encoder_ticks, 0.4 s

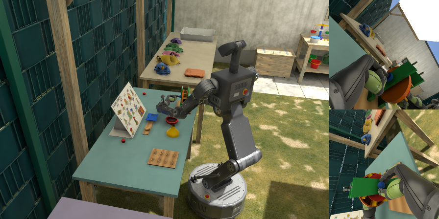R joints 31 29 -85 109 140 66 24, 457 6 113, 68 73 1, 64 -59 -50, 18, tips 15 28 125, 24 62 126, 7 61 125, -10 42 58, -22 41 53. L joints 29 16 -17 48 -57 70 160, 526 86 112, -29 -96 4, -96 29 -6, 0, tips 21 -44 80, 17 -48 124, 6 -44 75, -10 -40 67, -22 -38 60. Torso joints 464. Base. Camera -1195 1392 1282, 71 -48 -52, -55 -84 2
2406,2374,1084,3284,3639,2798,2324,18,15,28,125,24,62,126,7,61,125,-10,42,58,-22,41,53,2378,2231,1850,2592,1401,2848,3866,0,21,-44,80,17,-48,124,6,-44,75,-10,-40,67,-22,-38,60,464,0,0,2048

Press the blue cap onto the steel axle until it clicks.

2402,2400,1069,3310,3627,2807,2336,34,15,22,124,24,72,125,7,71,125,-10,41,64,-22,40,57,2382,2231,1850,2586,1402,2851,3865,0,21,-44,80,17,-49,125,6,-43,75,-10,-40,67,-23,-38,61,463,0,0,2048
